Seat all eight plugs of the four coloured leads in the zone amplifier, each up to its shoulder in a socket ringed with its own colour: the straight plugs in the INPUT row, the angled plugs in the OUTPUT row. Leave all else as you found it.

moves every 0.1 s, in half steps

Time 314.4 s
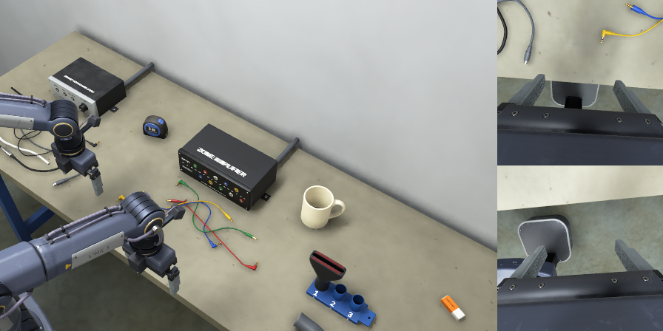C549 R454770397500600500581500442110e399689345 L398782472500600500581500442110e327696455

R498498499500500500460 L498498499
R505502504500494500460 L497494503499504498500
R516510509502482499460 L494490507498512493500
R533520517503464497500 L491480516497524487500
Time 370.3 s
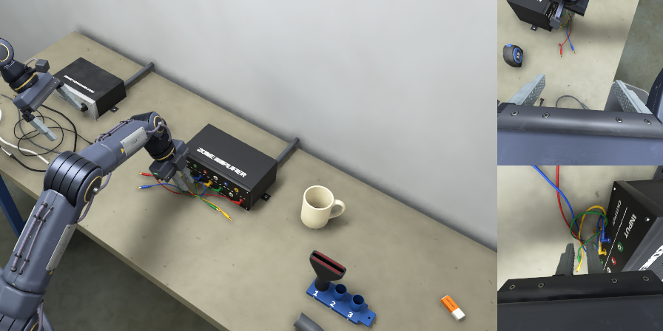C549 R465799484540591493551484585018e416715420 L389753496558579480467500406110e291695465

hold
hold
hold
hold
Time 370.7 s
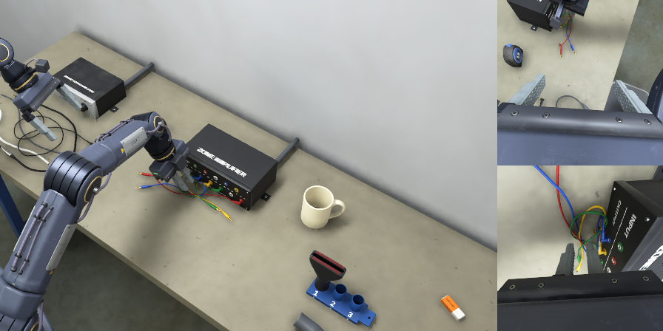C549 R465799484540591493551484585018e416715420 L389753496558579480467500406110e291695465

hold
hold
hold
hold
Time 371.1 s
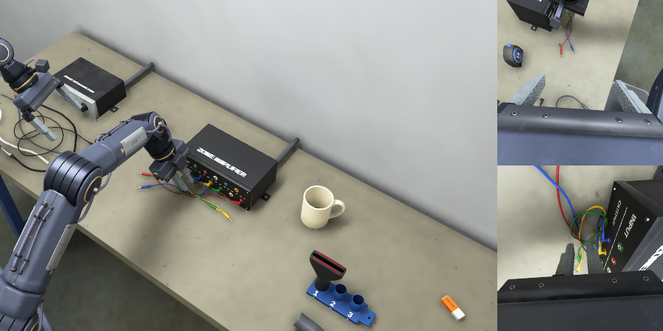C549 R465799484540591493551484585018e416715420 L389753496558579480467500406110e291695465

hold
hold
hold
hold
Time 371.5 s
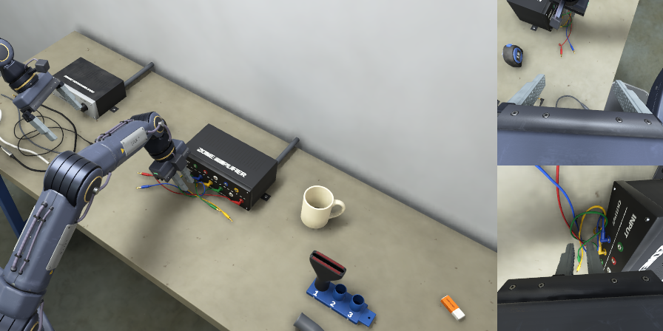C549 R465799484540591493551484585018e416715420 L389753496558579480467500406110e291695465

hold
hold
hold
hold
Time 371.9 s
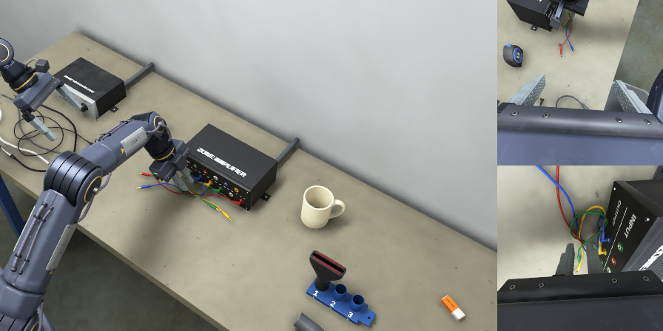C549 R465799484540591493551484585018e416715420 L389753496558579480467500406110e291695465

hold
hold
hold
R501496496504510499500
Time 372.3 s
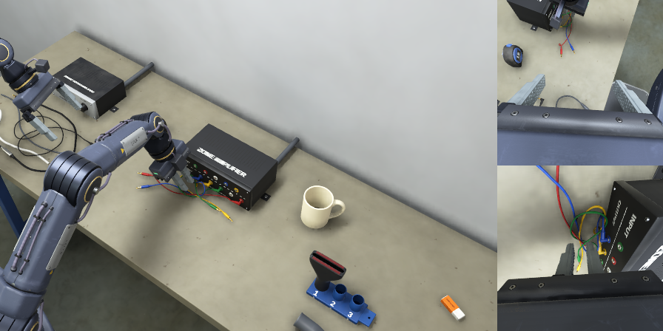C549 R465799484540591493551484584018e416715420 L389753496558579480467500406110e291695465

R504494495510524501500
R508490494520542502500
R511488491529558502500
R511490489531568502500
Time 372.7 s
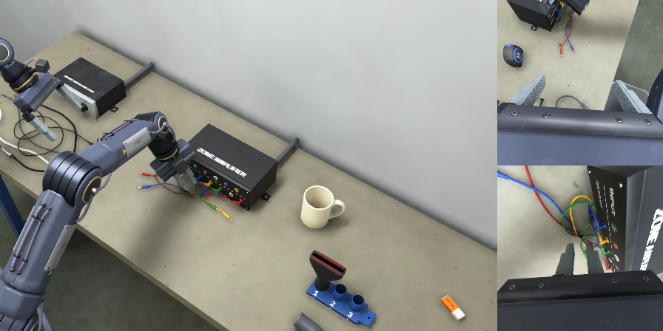C549 R467797482537593495577472557018e416714419 L390753496558579480467500406110e291695465

R514492487530572504500
R513496489530574504500
R513498489530574504500
R514498487530574504500
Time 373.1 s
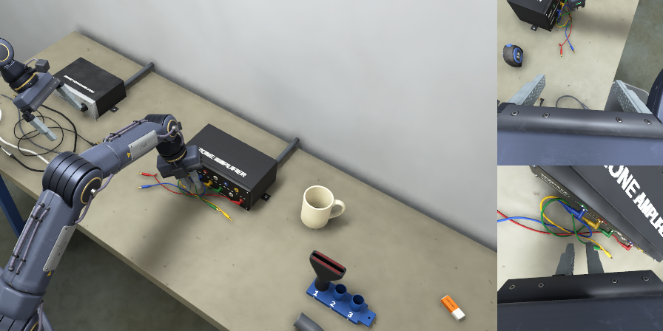C549 R470796481532595497595468501018e417713418 L390753496558579480467500406110e291695465

R514498487528574504500
R514498487528576506500
R513498489525576507500
R513498489523576506500
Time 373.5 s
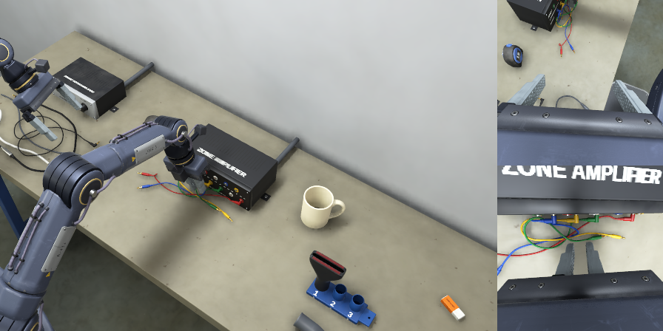C549 R474796478526597499580478444018e417713417 L390753496558579480467500406110e291695465

R511500489523574506500
R512500487523574506500
R514498487523578508500
R513498489521576508500
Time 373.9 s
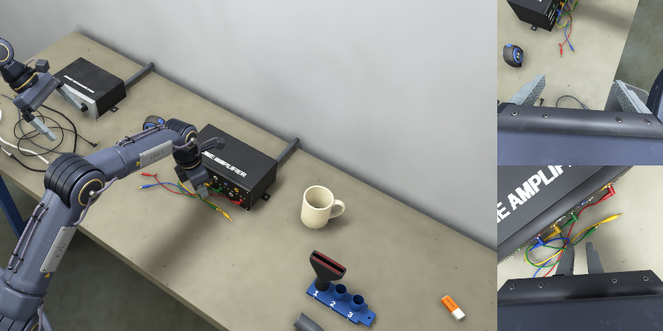C549 R477796476521598502536494407018e418713417 L390753496558579480467500406110e291695465

R513498489518576509500
R511500489518578509500
R511504489516576509500
R513512489516576511500
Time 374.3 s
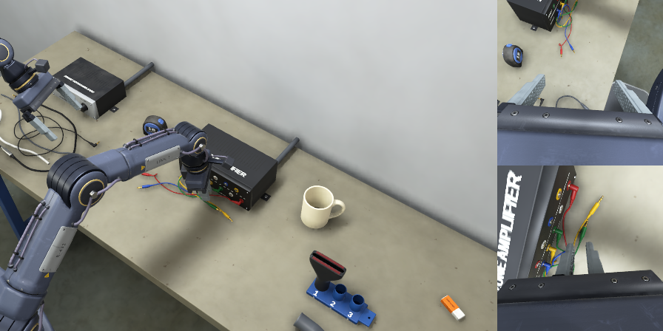C549 R480797474515599504480507402018e419714418 L390753496558579480467500406110e291695465

R513520489514570510500
R509520490510554507500
R504516495505534504500
R501508496502516501500
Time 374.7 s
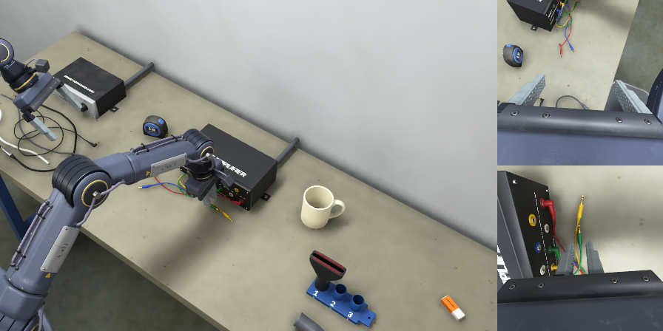C549 R482801473512599505447511416018e420717419 L390753496558579480467500405110e291695465

R501500498502504501500
hold
hold
R499506498500498500496
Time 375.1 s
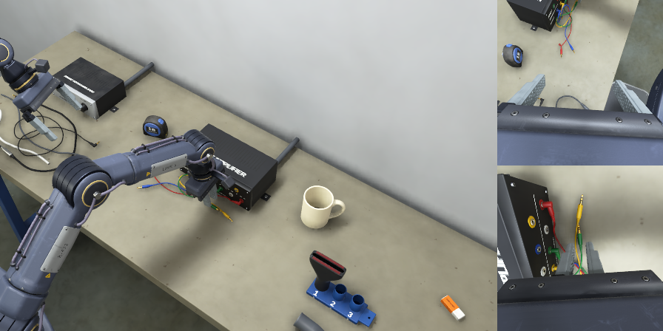C549 R482801473512599506446511416018e421717419 L390753496558579480467500406110e291695465

R501512496502498501500
R504520495
R504522495504500499500
R502522499
